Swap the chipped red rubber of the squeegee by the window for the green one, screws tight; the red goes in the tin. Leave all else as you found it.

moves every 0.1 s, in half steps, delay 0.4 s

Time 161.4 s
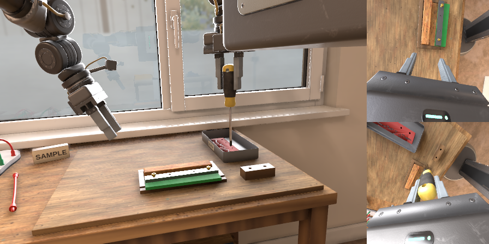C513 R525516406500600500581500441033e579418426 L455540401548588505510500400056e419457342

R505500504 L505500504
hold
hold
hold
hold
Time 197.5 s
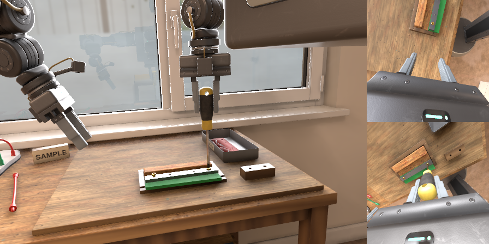C513 R513528401500600500599500484033e555418422 L445540388547588510521500402056e415457322

R499508503500588500500e502518508
R499508503500588500500e502518508
R500508504500586500500e502520508
R500508504498586501500e506522510
R500508504498590501500
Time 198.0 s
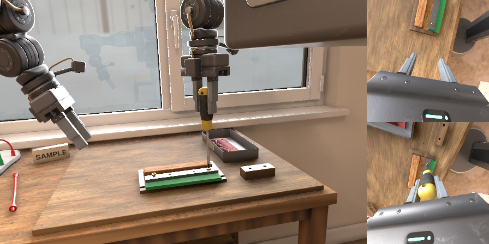C513 R512528401500600500559500419033e556423425 L445540388547588510521500402056e415457322

R500508504500588500500
R502508503500588500500
R502508503500588500500
R502508503500588500500
R502508503500588500500e505518509
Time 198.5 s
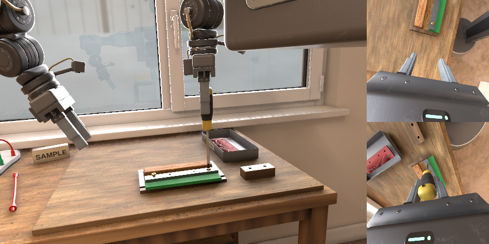C513 R512528402500600500487500401033e558426427 L445540388547588510521500402056e415458322

R504508502500588500500e504516507
R504508502500588500500e504518507
R503508501500588500500e504520507
R503508501500588500500e504520507
R503508501500588500500e504520507
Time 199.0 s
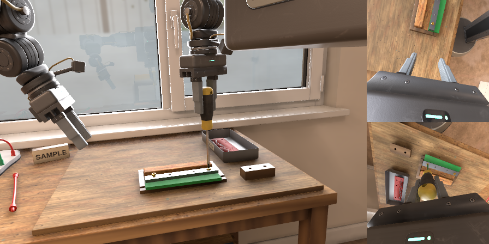C513 R513528403500600500422500438033e559430429 L445540388547588510521500402056e415458322

R503508501500588500500e508518509
R504508500500588500500e507514508
R504508500498590501500e503498501
R503508501500588500500e500498500
R502508499500566500500e497508499
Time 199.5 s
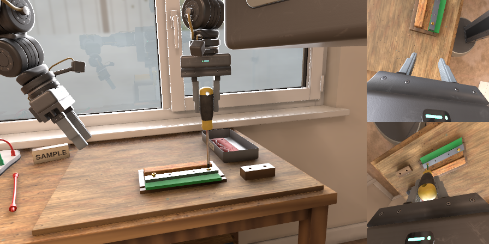C513 R513528403500600500400500509033e561434431 L445540388547588510521500402056e415457322

R502508499500546500500e502510503
R498500501500496500500
hold
hold
hold
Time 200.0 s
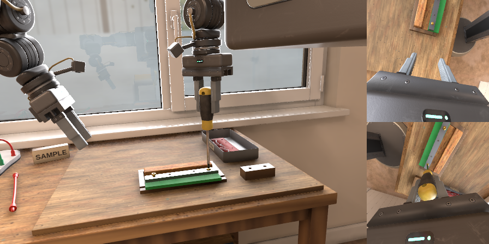C513 R514528403500600500427500568033e561434431 L445540388547588510521500402056e415458322

hold
R501504502
R501508502500504500500
R501508502500526500500
R502508499500550500500
R502508499500564500500
R502508499500566500500e499492498
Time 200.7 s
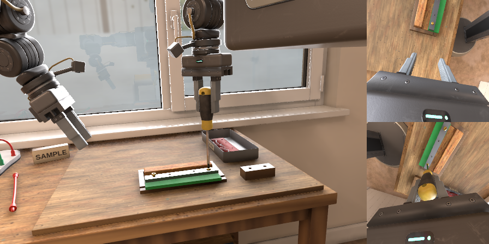C513 R514528403500600500423500564033e561434431 L445540388547588510521500402056e415457322

R500508500500544500500e498482497
R500508500500520500500
hold
hold
R501498502500492500500
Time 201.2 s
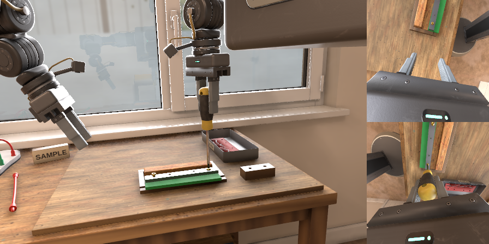C513 R514528402500600500448500585033e561434432 L445540388547588510521500402056e415458322

R501488502500480500500
R498474501500470500500
R489462497500464500500
R460464490500460500500
R432474486500458500500
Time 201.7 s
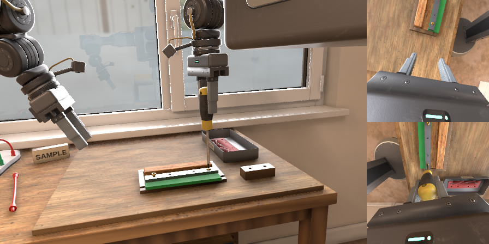C513 R514528402500600500457500591033e561433431 L445540388547588510521500402056e415458322

R412480483500458500500
R405482482501460502500
R406482480501460502500e432484433
R413482480501460502500
R429484485501460502500
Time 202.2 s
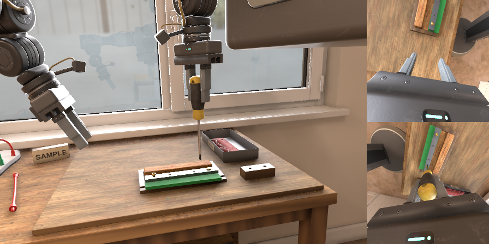C513 R507521401500600500431501572033e556427426 L445540388547588510521500402056e415457322

R447490488501456502500
R472494495501436502500
R488498500500414500500
R498500501500404500500
R497500499500402500500
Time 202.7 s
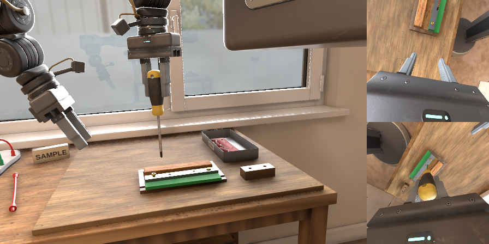C513 R484517397500600500409500542033e540424410 L445540388547588510521500402056e415458322

R496498498500400500500
R496498498500398500500e499492494
R498500497500400500500e501502502
R499500498500400500500e499506503
R501500497500400500500e500502500
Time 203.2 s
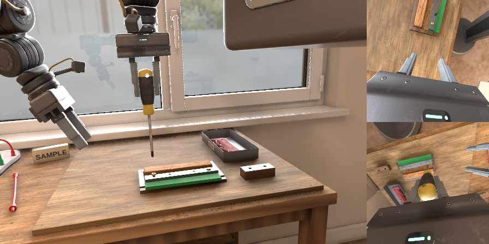C513 R480516396500600500404500471033e537420404 L445540388547588510521500402056e415458322

R500498496500400500500
R500498496500402500500e499498498
R500498496500400500500
R502500496500400500500e501500502
R503500498500400500500e502502503
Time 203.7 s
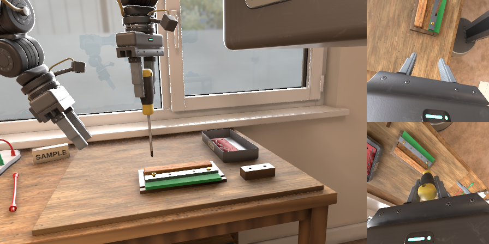C513 R479516395500600500464500407033e536419403 L445540388547588510521500402056e415458322

R503500498499402498500e501502502
R503500498499400498500e500500500
R502500496500400500500e502496499
R503498498500406500500e502500503
R502498499500440500500
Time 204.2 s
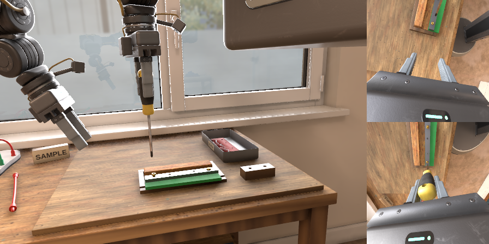C513 R479516394500600501550501414033e536419403 L445540388547588510521500402056e415458322

hold
hold
R502500499500500500500
hold
hold
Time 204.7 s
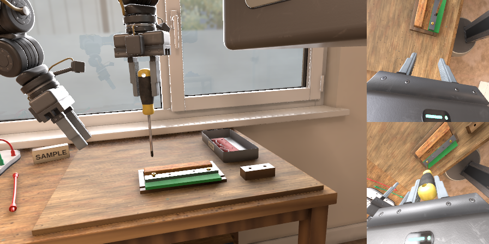C513 R480516394500600500596500472033e536418403 L445540388547588510521500402056e415457322

hold
R501516502500484500500
R502532503500466500500e493530508
R501538502500460500500
R502534503500464500500
R501528502500476500500
R502522499500490500500
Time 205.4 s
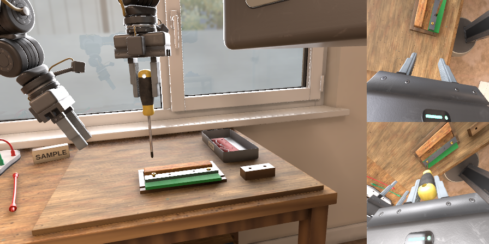C513 R480517394500600500598500481033e536419403 L445540388547588510521500402056e415457322

R500516500
R500514500500506500500
R498510501500544500500e503532517
R499506498500588500500e504544523
R498506501498612501500
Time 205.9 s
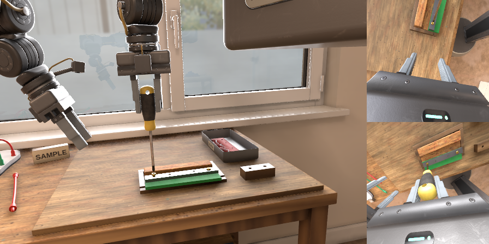C513 R480526394500600500600500506033e534425404 L445540388547588510521500402056e415457322

R498506504498614501500
R498504504498616501500
R498504501500616500500e504526511
R499504503500616500500
R499504503500614500500e499514503
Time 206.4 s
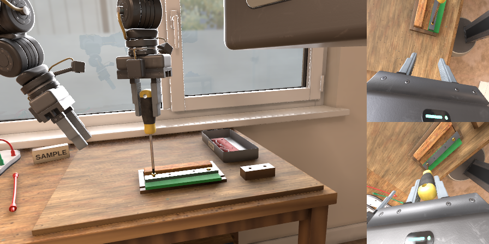C513 R480527394500600501590500457033e535432407 L445540388547588510521500402056e415458322

R500504504498616501500e504508507
R502504503500616500500e501502502
R502504503500618500500e501504502
R501504502500616500500e500500500
R504504502500616500500e502504503
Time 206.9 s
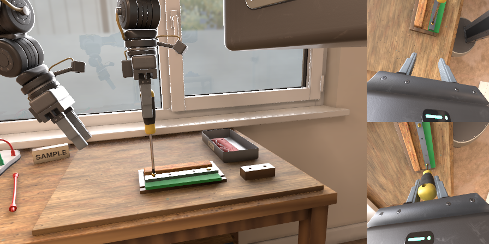C513 R479527395500600500511500401033e535438409 L445540388547588510521500402056e415457322

R503504501500614500500e501502502
R504504502500614500500e500498500
R503504501500616500500e501502502
R504504500500614500500e502504503
R504504500500616500500e501502502
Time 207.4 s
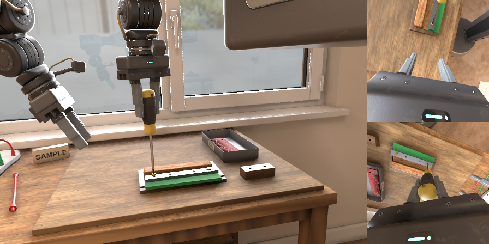C513 R479527396500600500420500440033e536438410 L445540388547588510521500402056e415457322

R504504500500614500500e502504503
R503504498500616500500e501502502
R503504498500616500500e501504502
R503504498500616500500e500502500
R502504496498616501500e500500500
